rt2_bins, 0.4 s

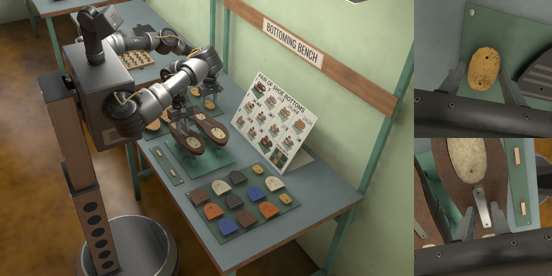R 368 -17 141, 1 -23 -97, -100 -5 0, 28. L 647 268 18, 0 0 -100, -100 -5 0, 60. Base. Camera -173 -1308 1315, 34 67 -66, 89 -45 0

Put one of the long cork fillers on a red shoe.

0 128 128 128 128 128 128 144 128 128 129 128 128 128 148 128 128 128
